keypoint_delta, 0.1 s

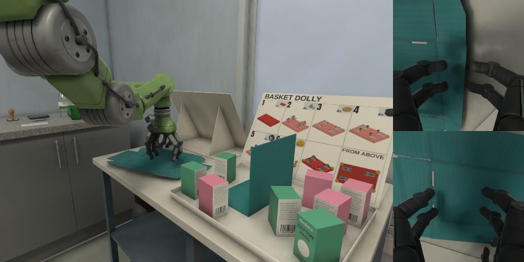R -122 278 798, 1 100 1, -94 1 34, 72, tips 18 -44 146, 18 44 146, -18 44 147, -18 -44 147. L -163 299 954, -6 99 -13, 48 14 87, 30, tips 18 23 131, 18 -23 130, -18 -23 130, -18 23 131. Base. Camera 320, 0 23 97, 100 1 0

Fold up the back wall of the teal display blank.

R508516510490501488509500509t500500500i500500500m500500500r500500500 L498511499498499496502500504t500500500i500500500m500500500r500500500 B500500500
